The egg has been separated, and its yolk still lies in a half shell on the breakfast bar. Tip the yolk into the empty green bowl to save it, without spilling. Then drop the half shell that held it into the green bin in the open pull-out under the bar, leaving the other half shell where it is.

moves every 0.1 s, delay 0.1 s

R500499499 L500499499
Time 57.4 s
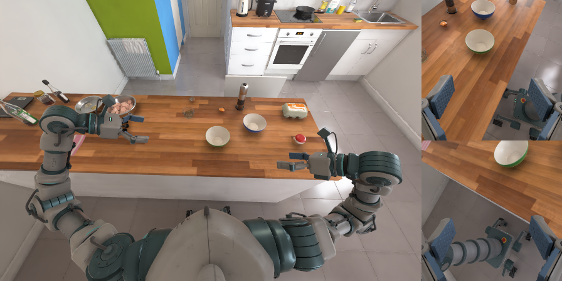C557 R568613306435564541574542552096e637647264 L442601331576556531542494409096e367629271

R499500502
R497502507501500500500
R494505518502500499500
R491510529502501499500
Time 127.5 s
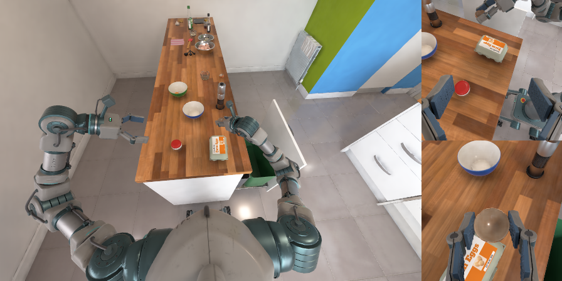C557 R518641376460562568586500551045e593659311 L442601331576556531542494409096e367629270

B500498500
hold
B500499500
B500497500
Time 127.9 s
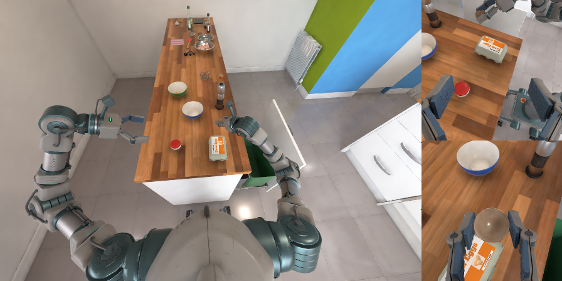C557 R518641376460562568586500551045e593659311 L442601331576556531542494409096e367629270

B500495500
B500494500
B500493500
B500492500
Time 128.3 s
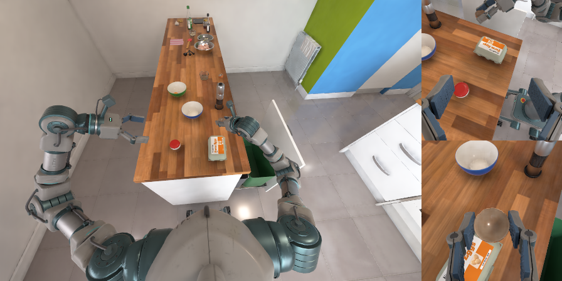C557 R518641376460562568586499551045e594659311 L442601331577556531542494409096e368629270

B500491500
B500490500
B500490500
B500490500
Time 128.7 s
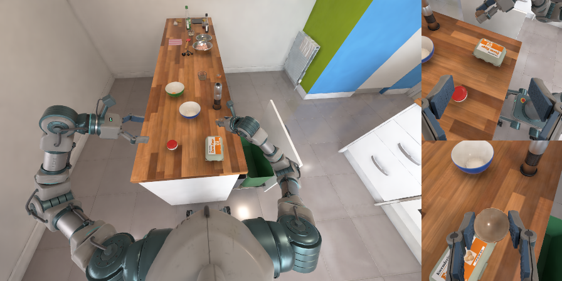C557 R518641376460562568586500551045e594659311 L442601331577556531542494409096e368629270

B500490499
B500490499
B500491500
B500492500
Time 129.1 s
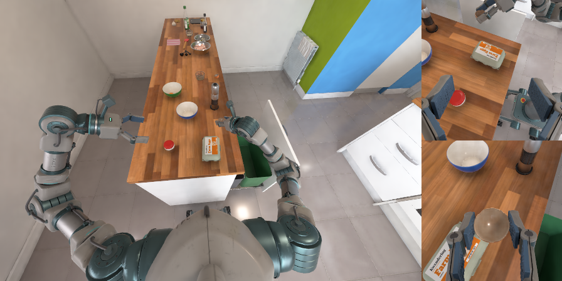C557 R518641376460562568586500551045e593659311 L442601331577556531542494409096e367629270

B500493500
B500494500
B500496500
hold
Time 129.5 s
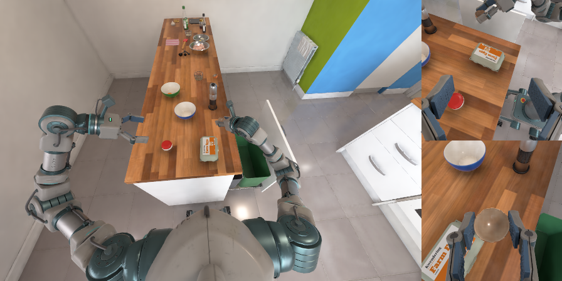C557 R518641376460562568586500551045e593659311 L442601331576556531542494409096e367629270

hold
B500499500
B500498500
B500496500
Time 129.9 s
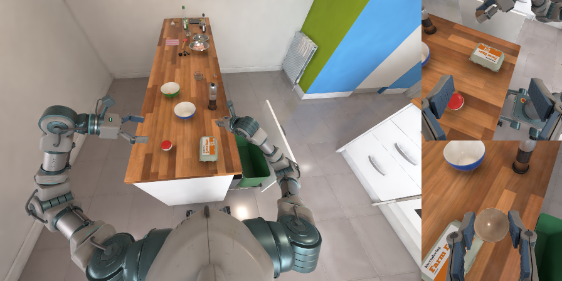C557 R518641376460562568586499551045e594659311 L442601331577556531542494409096e368629270

B500495500
B500493500
B500493500
B500492500
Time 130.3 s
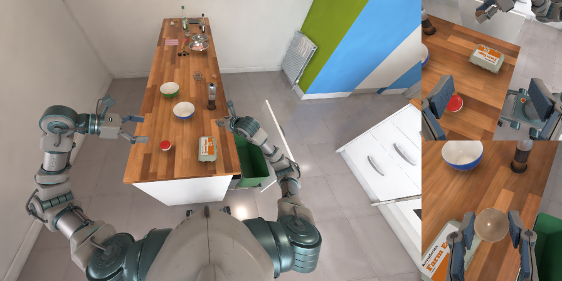C557 R518641376460562568586500551045e594659311 L442601331577556531542494409096e368629270

B500491500
B500489500
B500488500
B500487500
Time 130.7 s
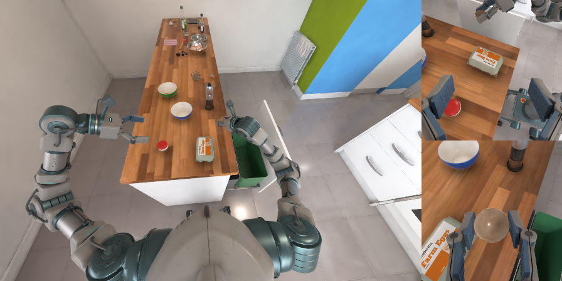C557 R518641376460562568586499551045e594659311 L442601331577556531542494409096e368629270

B500486500
B500486500
B500485499
B500484499
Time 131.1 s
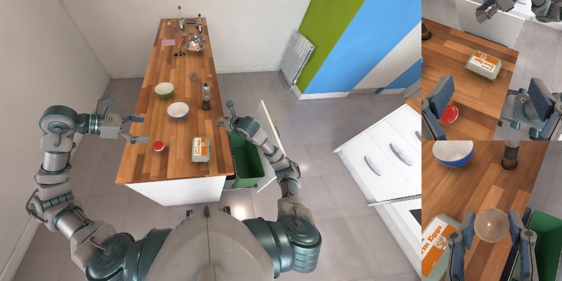C557 R518641376460562568586500551045e593659311 L442601331577556531542494409096e367629270

B500484500
B500484500
B500483500
B500482500
